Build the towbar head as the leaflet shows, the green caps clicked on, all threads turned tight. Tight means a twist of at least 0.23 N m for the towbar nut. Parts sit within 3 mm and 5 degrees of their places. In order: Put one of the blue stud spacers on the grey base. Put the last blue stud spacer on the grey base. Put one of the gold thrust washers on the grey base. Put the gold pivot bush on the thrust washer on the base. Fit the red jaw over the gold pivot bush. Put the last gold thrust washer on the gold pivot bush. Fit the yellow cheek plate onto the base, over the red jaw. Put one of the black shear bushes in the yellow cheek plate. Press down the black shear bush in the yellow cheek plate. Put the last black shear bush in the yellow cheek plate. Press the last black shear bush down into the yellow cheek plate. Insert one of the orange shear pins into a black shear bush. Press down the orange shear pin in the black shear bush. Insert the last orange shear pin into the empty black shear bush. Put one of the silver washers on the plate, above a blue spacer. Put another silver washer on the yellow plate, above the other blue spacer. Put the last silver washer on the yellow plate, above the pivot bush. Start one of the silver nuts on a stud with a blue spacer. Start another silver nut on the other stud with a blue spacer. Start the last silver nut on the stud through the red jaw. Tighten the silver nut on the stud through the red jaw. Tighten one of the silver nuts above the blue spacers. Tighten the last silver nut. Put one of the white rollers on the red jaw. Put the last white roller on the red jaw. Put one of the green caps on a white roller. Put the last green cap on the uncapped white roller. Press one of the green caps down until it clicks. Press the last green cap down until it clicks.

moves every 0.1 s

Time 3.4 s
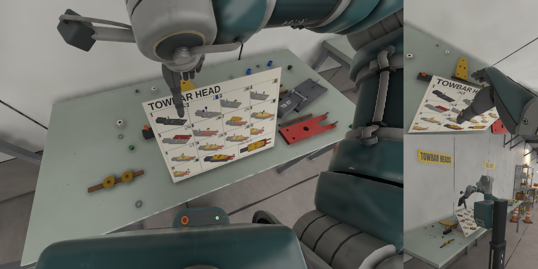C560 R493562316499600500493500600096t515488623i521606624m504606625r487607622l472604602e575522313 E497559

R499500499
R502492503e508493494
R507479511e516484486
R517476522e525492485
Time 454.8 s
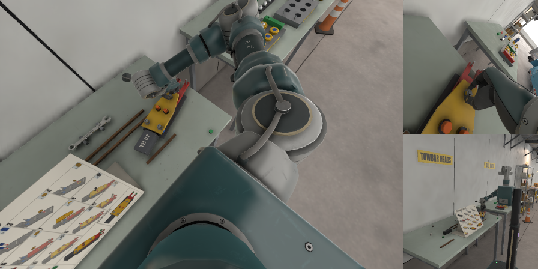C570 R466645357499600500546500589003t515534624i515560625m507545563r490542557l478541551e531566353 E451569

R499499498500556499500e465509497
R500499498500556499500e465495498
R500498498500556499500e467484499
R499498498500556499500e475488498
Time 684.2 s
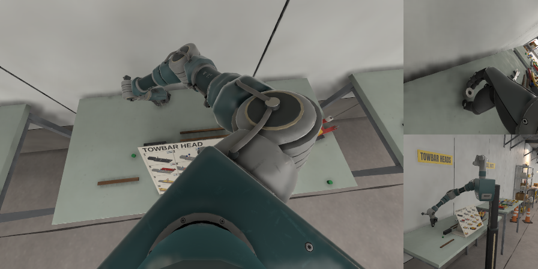C570 R448678370500600500580500560033t515522624i523570626m507570625r490540566l479540559e497587338 E451569

Rt500504500i500494500m500495500
R500499498t500504500i500494500m500495500
Rt500504500i500494500m500495500
Rt500504500i500494500m500495500
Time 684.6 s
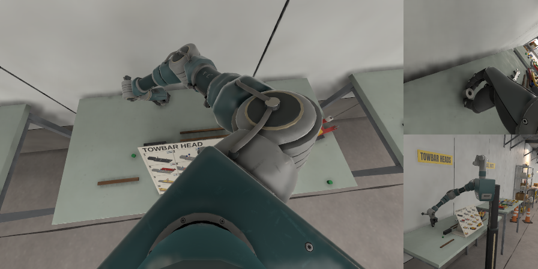C570 R448678370500600500580500560022t515526624i523563626m507564625r490540566l479540559e497587338 E451569

Rt500505500m500495500
Rt500500499i500499499m500495500
Rt500506498i500495498m499498499
Rt501514496i499492497m499496497r500501498l500500498
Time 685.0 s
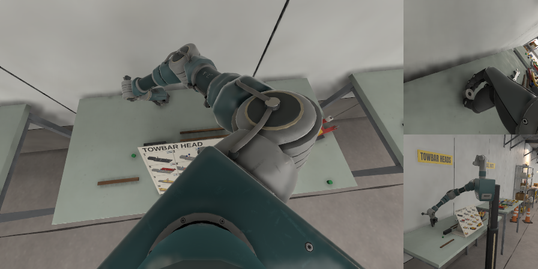C570 R448678370500600500580500561020t515525624i524561625m507561626r490540566l479540559e497587338 E451569

R500498499t502519495i499491497m499495497r500500497
R500494499t502517496l501500497
R500481499r500500497
R501466499500499501500i498491497m500494498r500500497l501501498
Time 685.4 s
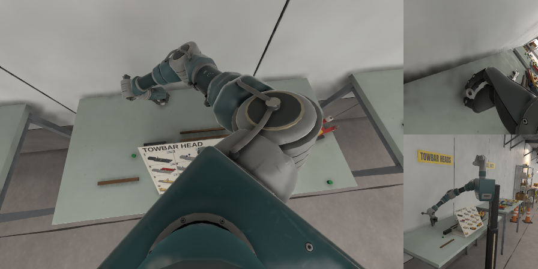C570 R448675370500600500580500561017t515528624i524560625m506561625r490540563l479540556e498585340 E451569

R502454499500497501500t502516496i498490497l500500498
R503447500500495500500t502517495m500493497r500500497l500500498
R504445501500494500500t502519494i497488496m500492496l500500498
R506445502500494500500t502521493i497487496m500491496r500501497l500501498
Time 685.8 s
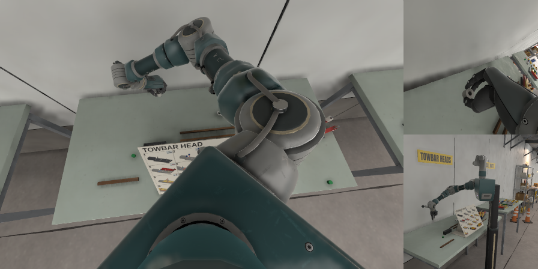C570 R449654370499600500575500566017t515528624i524560626m506561625r490540560l479540554e506573347 E451569

R509445503500494499500l500501498
R512446504500494499500r500501498l500501498
R517448506500494500500r500501498
R521450508499494500500
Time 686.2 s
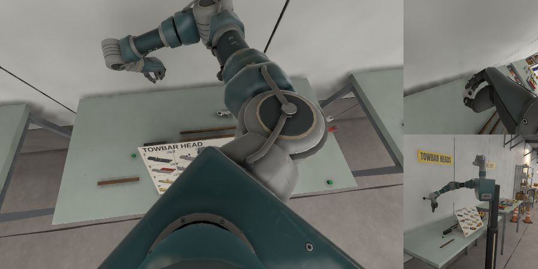C570 R454631373500600501569500572017t515529624i524560626m506561625r490541557l478541551e517561352 E451569

R527454511499493500500
R532458513500493500500t503521493r500502499
R537464516500494500500
R541470517500494499500
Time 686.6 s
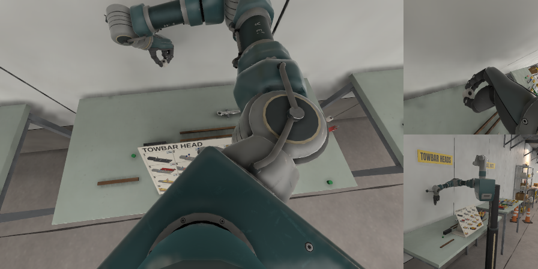C570 R467614379499600500562501579017t515529624i524560626m506561625r490543556l478541551e534552354 E451569

R545477519500494499500
R548483519500494500500
R550487518500494500500
R551489516500494500500
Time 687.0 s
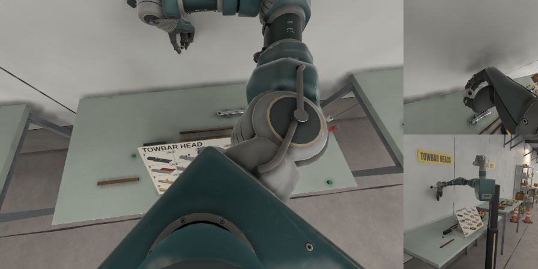C570 R487606387500600500554500584017t515529624i524560626m506561625r490543556l478541551e555549350 E451569

R552490512500494499500
R553489507500494500500
R553488502501494500500
R554488497501494500500
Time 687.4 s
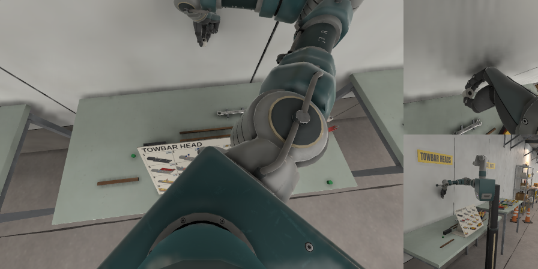C570 R509602391500600500547500588017t515529624i524560626m506561625r490543556l478541551e576550340 E451569

R553489491500493500500
R552489486500493500500
R550489480500494500500e542510454
R549489476500494499500
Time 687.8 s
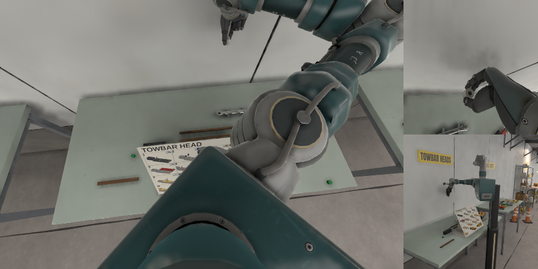C570 R531598387500600500538500593017t515529624i524560626m506561625r490543556l478541551e595553323 E451569

R546490472499494500500
R546491469499494500500e532511443
R545494467500494500500i497486495e527512439
R544498467500494500500e523513435
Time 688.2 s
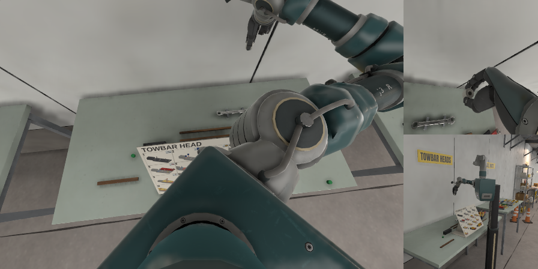C570 R550594375500600500529500596017t515529624i524560626m506561625r490543556l478541551e609558300 E451569

R542505467500494500500e517512433
R541513469499493500500e512511432
R536526472499493500500e505510438
R530536477500494500500e501504446
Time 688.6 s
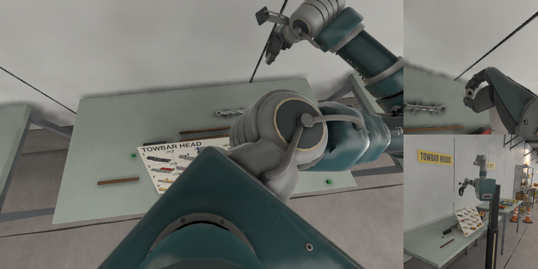C569 R568600363500600500520500598017t515529624i524560626m506561625r490543556l478541551e614563273 E451569

R520543485500494499500e503472465
R513546490500494499500e502454486
R507542494500495500500e501462502
R502533497500496501500e500477509
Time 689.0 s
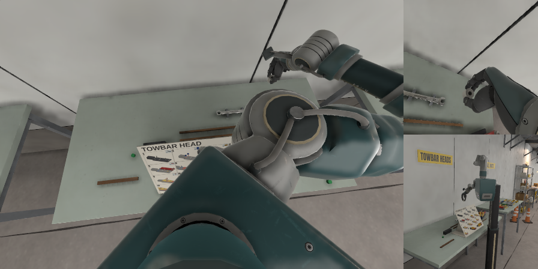C569 R575619358500600500512500599017t515529624i524560626m506561625r490543556l478541551e614550264 E451569

R499519499e500487510
R498507499e500496505
hold
hold
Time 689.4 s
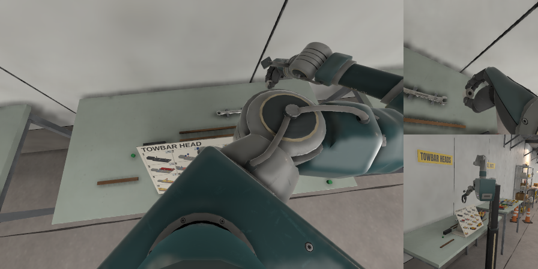C570 R575623357499600500510500600017t515529624i524560626m506561625r490543556l478541551e614547265 E451569

hold
hold
R498500501
R497500501
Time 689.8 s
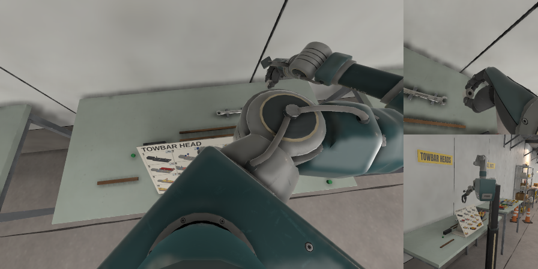C569 R575623358499600500510500600017t515529624i524560626m506561625r490543556l478541551e614547266 E451569

R497500501
hold
hold
B499500499
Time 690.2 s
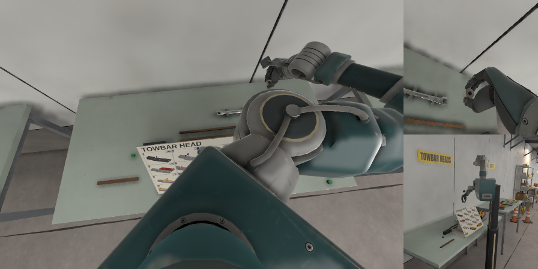C569 R575623358500600500510500600017t515529624i524560626m506561625r490543556l478541551e614547266 E451569

B498497493
B494491481
Rt502521494i498485494m500492497 B490484466
B485477451
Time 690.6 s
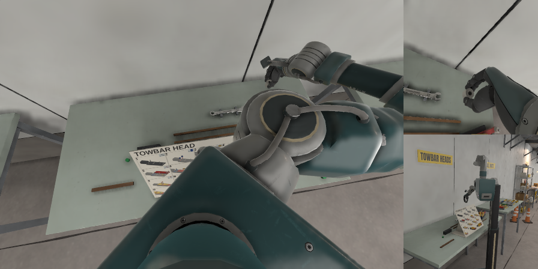C569 R575623358500600500510500600017t515528624i524560626m507561625r490543556l478541551e614547268 E451569

B481472439
B478469431
B477468427
B477468426
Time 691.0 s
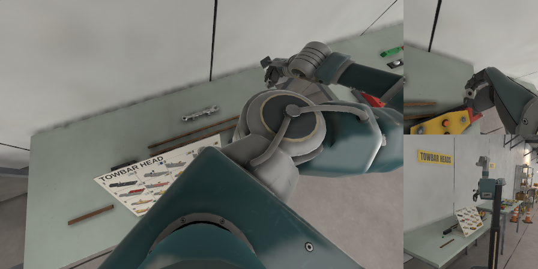C570 R575624358499600500510500600017t514528624i525559626m507561625r490543556l478541551e611547268 E451569

B477469429
B479472436
Rt504522493i496487495 B483476446
B488482458
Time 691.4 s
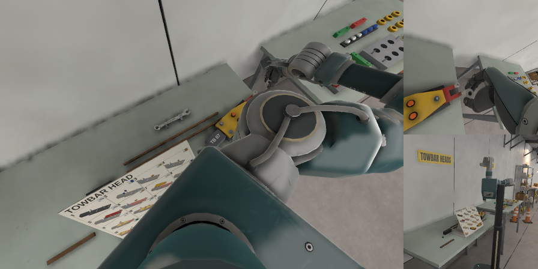C570 R574623358499600500510500600017t514528624i524559626m507561625r490543556l478541551e612547267 E451569

B493488473
hold
R496500500500500499500
R497500500
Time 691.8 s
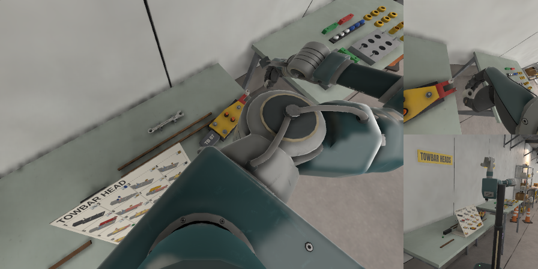C570 R574623358500600500510500600017t515528624i523560626m507560625r490543556l478541551e614547266 E451569

hold
hold
hold
hold
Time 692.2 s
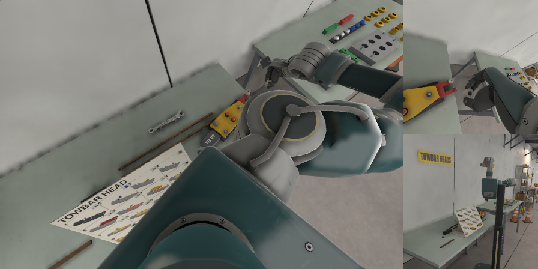C569 R575624358500600500510500600017t515528624i523560626m507560625r490543556l478541551e614547266 E451569

hold
hold
R501509509e500495516
R504519518e500497527
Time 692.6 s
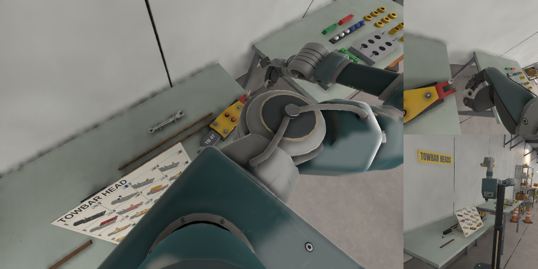C569 R575626361500600500510500600017t515528624i523560626m507560625r490543556l478541551e615546269 E451569

R507530524
R506536525
R506541522
R504543518e496528525
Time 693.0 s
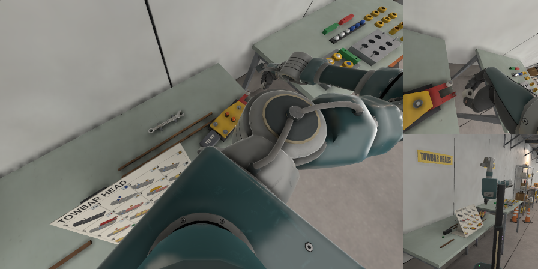C570 R578642370500600500510500600017t515528624i523560626m507560625r490543556l478541551e614552280 E451569

R503543512e495531519
R501542508e494535513
R500535503e495528507
R499526501e495522506
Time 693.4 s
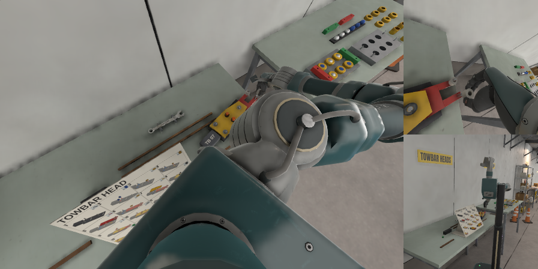C570 R579658373500600500510500600017t515528624i523560626m507560625r490543556l478541551e612565285 E451569

R499514499
R499505499
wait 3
R499500500
hold
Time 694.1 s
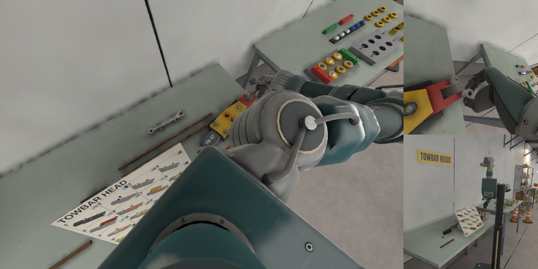C570 R579661373500600500510500600017t515528624i523560626m507560625r490543556l478541551e611568286 E451569

R498502502500500501500
R498503504501500503500
hold
R499501501
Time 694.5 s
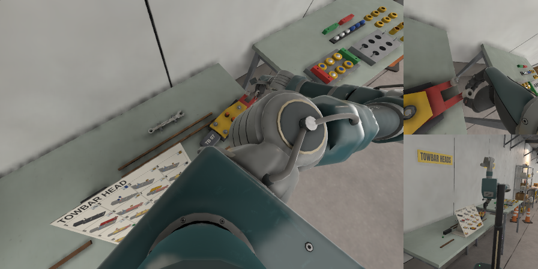C570 R579662374497600501510499600017t515528624i523560626m507560625r490543556l478541551e611569286 E451569

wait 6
R498500499
hold
R498499499
R498499499
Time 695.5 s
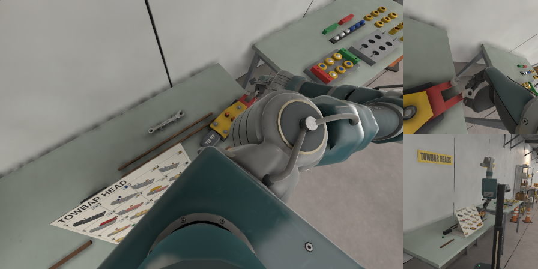C570 R579662375497600501510499600017t515528624i523560626m507560625r490543556l478541551e611569287 E451569

hold
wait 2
R499501499
R499502499
R499503500
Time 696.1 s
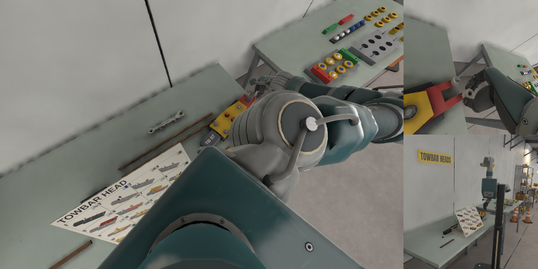C570 R579662374497600501510499600017t515528624i523560626m507560625r490543556l478541551e611569286 E451569

R499503500
R498504499
R498507499
R498511500
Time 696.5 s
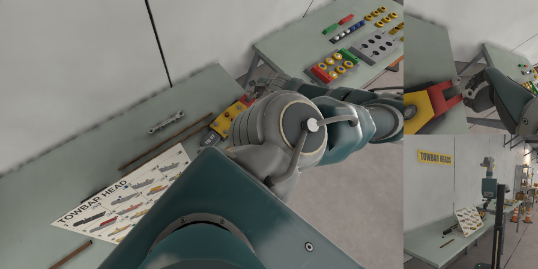C570 R579665374497600501510499600017t515528624i523560626m507560625r490543556l478541551e610571287 E451569

R497514501
R497514501
R497510500
R497506500
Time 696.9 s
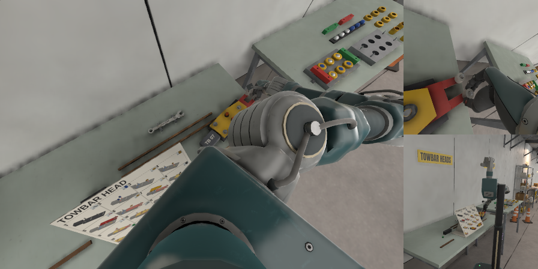C570 R578670375498600501510499600017t515528624i523560626m507560625r490543556l478541551e609575288 E451569

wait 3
Rt503517495i499490497m499495498
Rt501506499i500497499m500498499
Rt500499500i500501500m500501500
R498500501t500499500i499502500m501502500
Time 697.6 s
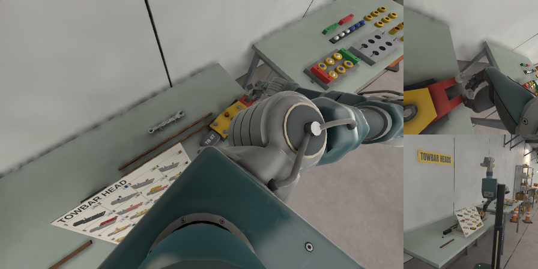C570 R578671375498600501510499600020t514526625i524561626m506561625r490543556l478541551e609575288 E451569

Rt500499500i499502500m500502500
R498500500t501499500i500503500m500503500
Rt501496500i500507500m500506500r500499501l500499501
Rt501493499i500510499m500509500r500499502l501498503
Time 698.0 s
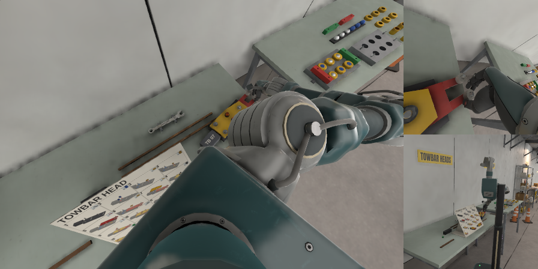C570 R578671375497600501510499600028t515523625i523566626m507566625r490542556l478541552e609575288 E451569

Rt500495500i500508500r500498506l501498505
Rt500499500r500499504l500499503
R499498499t500502500l500500502
R499488499r500498503l500500502
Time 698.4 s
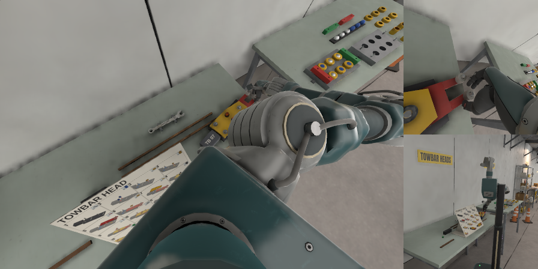C570 R578670375497600501510499600036t515521624i523572626m507572625r490541561l478539556e609575288 E451569

R499476500r500498503e504486499
R499466500t500501500r500499503e506478498
R499460499r500500502l500500502
R498458499
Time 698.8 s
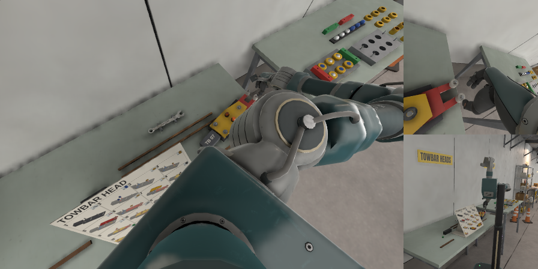C570 R578655375497600501510499600035t515522624i523572626m507572625r490539564l478539558e611566286 E451569

R498461500r500501502
R498468500l501500501e503481496
R499476500e502487496
R499487500e501492499
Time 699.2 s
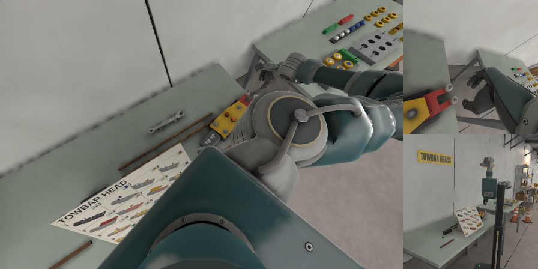C570 R578643375497600501510499600035t515522624i523572626m507572625r491540566l479539559e613557284 E451569

Re500497502
hold
hold
R499499499
R498498501500500499500
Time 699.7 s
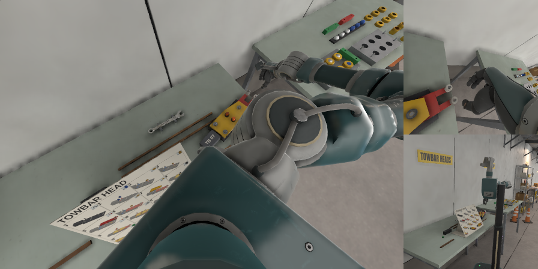C570 R578643375497600501510499600035t515522624i523572626m507572625r491540566l479539559e613556284 E451569

R495494505501499498500
R490490510501497496500e497493516
R484485516501495494500e496487523
R478481520502493493500e493485530
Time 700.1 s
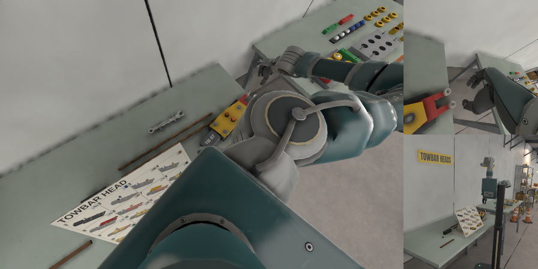C569 R575639379502600502506498600035t515522624i523572626m507572625r491540566l479539559e612554289 E451569

R470478524503491492500e491486534
R460476525503490491500
R450477524503488491500e481487544
R440479521503487491500e476487549
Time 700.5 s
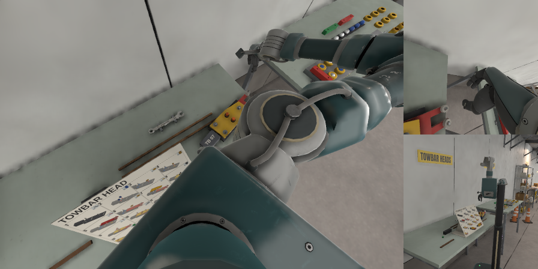C570 R560630389514599508491494599035t515522624i523572626m507572625r491540566l479539559e607548304 E451569

R431483516503486492500e471493550
R422487509503486493500e468498549
R417493500502486495500e463504548
R413497490501486497500e460511544
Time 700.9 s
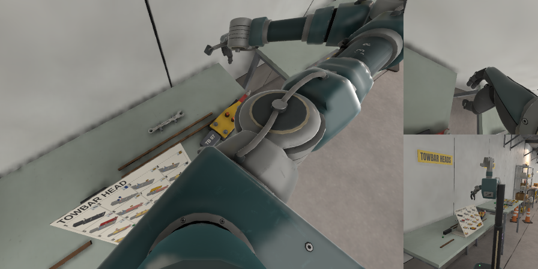C570 R529624393522597515470492595035t515522624i523572626m507572625r491540566l479539559e594546325 E451569

R413501481500486499500
R415505472499487501500
R420507464498489503500e457529529
R427508458497491504500e459534523
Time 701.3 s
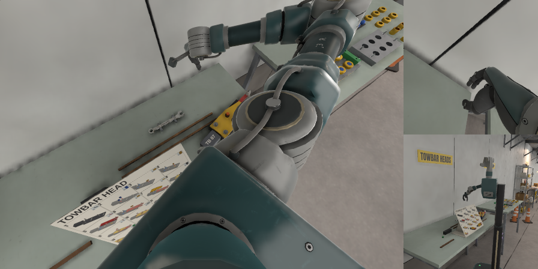C570 R494625383518597517453493588035t515522624i523572626m507572625r491540566l479539559e576556340 E451569

R435508454496493505500e463538516
R444506454495494506500e467539509
R453505456494496506500e471538504
R461504459494498506500e475536500
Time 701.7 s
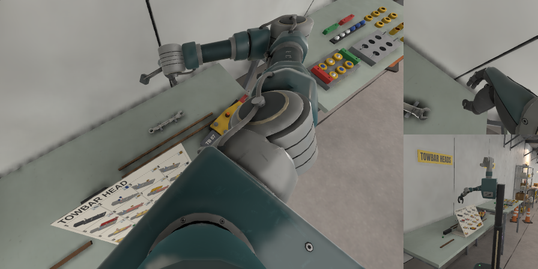C570 R469628364510599511446496584035t515522624i523572626m507572625r491540566l479539559e562573345 E451569

R468502463494499506500e479532497
R475501468494500505500e483529495
R482501474495500504500e487524494
R487501480496500503500e491519494
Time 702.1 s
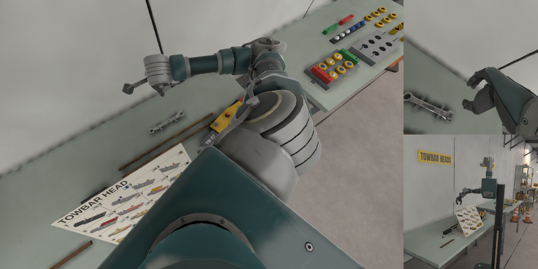C570 R458629351502600503446499584035t515522624i523572626m507572625r491540566l479539559e553586343 E451569

R492500486497500503500e495512495
R496499492
hold
hold
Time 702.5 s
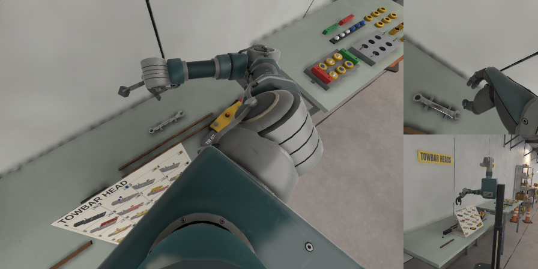C570 R456629347500600500446500584035t515522624i523572626m507572625r491540566l479539559e551589342 E451569

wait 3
R501500498
hold
R501499497
R501499498
hold
Rt500499500i500501500m500501500
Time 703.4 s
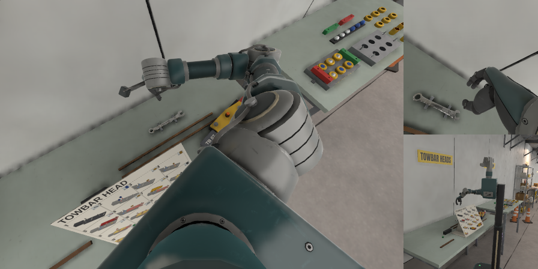C570 R456630347500600500446500584035t515522624i523572626m507572625r491540566l479539559e552589342 E451569

R509501504500501500500t500496500i500503500m500503500
R522502513500503500500
R535503521500504500500
R543504526500504500500
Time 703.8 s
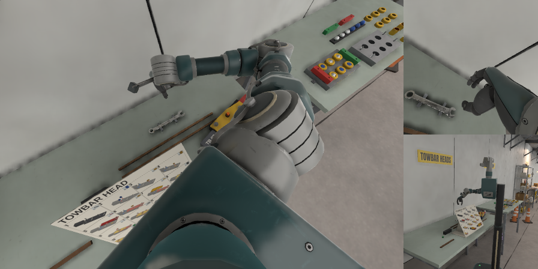C570 R464631352500600500449500586041t515518624i523575626m507575625r491540566l479539559e561583342 E451569

R546505527501504500500
R547505525500504500500
R548506522500504500500
R550505520500505500500
